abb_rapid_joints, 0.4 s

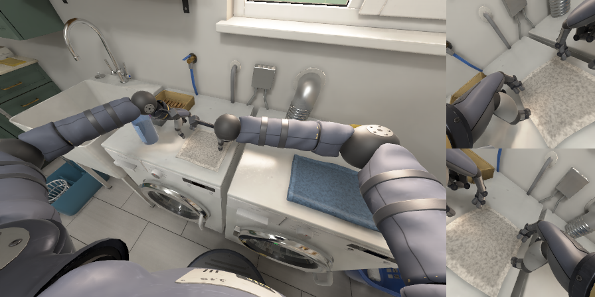R joints 83 6 -95 94 -137 80 -82, 537 106 67, 3 14 -99, 100 -4 2, 45, tips 15 17 124, 24 77 125, 6 77 125, -10 41 66, -21 39 59. L joints 63 63 -68 101 73 -52 21, 571 267 67, -3 -14 -99, -94 34 -2, 45, tips 15 -17 124, 24 -77 125, 6 -77 125, -10 -40 66, -22 -39 59. Torso joints 677. Base. Head 12 50. Camera 125 16 534, 63 13 -77, 21 -98 0
T_ROB_R: MoveAbsJ [82.7,6.0,-94.6,93.7,-136.8,80.1,-81.6], vmax, fine, tool0;
T_ROB_R: g_MoveTo 44.6;
T_ROB_R: Set_thumb [14.8,17.3,124.1];
T_ROB_R: Set_index [24.0,76.9,125.4];
T_ROB_R: Set_middle [6.4,76.8,125.3];
T_ROB_R: Set_ring [-9.8,40.5,65.7];
T_ROB_R: Set_little [-21.2,39.3,59.2];
T_ROB_L: MoveAbsJ [63.3,63.0,-68.2,101.5,73.2,-51.7,20.7], vmax, fine, tool0;
T_ROB_L: g_MoveTo 44.6;
T_ROB_L: Set_thumb [15.1,-17.1,124.0];
T_ROB_L: Set_index [24.0,-76.6,125.4];
T_ROB_L: Set_middle [6.0,-76.9,124.9];
T_ROB_L: Set_ring [-10.2,-39.9,66.2];
T_ROB_L: Set_little [-21.6,-38.8,59.4];
Set_torso [677.3];
Set_base [0.0,0.0,0.0];
Set_head [12.0,50.0];

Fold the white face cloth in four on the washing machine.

T_ROB_R: MoveAbsJ [78.6,5.3,-98.2,90.8,-141.3,76.5,-79.4], vmax, fine, tool0;
T_ROB_R: g_MoveTo 45.7;
T_ROB_R: Set_thumb [14.9,16.3,124.1];
T_ROB_R: Set_index [24.0,77.6,125.4];
T_ROB_R: Set_middle [6.4,77.4,125.2];
T_ROB_R: Set_ring [-9.8,40.5,65.8];
T_ROB_R: Set_little [-20.9,39.4,59.2];
T_ROB_L: MoveAbsJ [58.4,61.2,-69.5,98.5,70.1,-45.6,19.7], vmax, fine, tool0;
T_ROB_L: g_MoveTo 45.6;
T_ROB_L: Set_thumb [15.2,-16.8,123.9];
T_ROB_L: Set_index [24.0,-77.4,125.4];
T_ROB_L: Set_ring [-10.4,-40.0,65.6];
T_ROB_L: Set_little [-21.0,-39.0,59.1];
